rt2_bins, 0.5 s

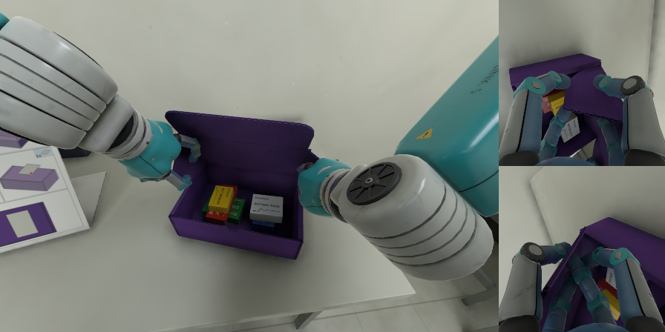R 401 -124 120, 77 1 -64, -38 82 -44, 0, tips 0 -25 123, 10 0 117, 0 -15 113, 1 0 120. L 426 111 147, 53 -14 -84, 77 49 41, 41, tips 0 27 123, 27 0 123, 0 -27 123, -27 0 123. Base. Head -3 42. Camera 159 -4 380, 74 -4 -67, -5 -100 0

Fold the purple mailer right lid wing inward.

0 128 128 128 128 128 128 255 128 128 128 128 128 128 128 128 128 128 128 128 128 128 128 128 129 128 197 128 122 128 122 128 128 128 132 128 132 128 128 128 128 128 128 128
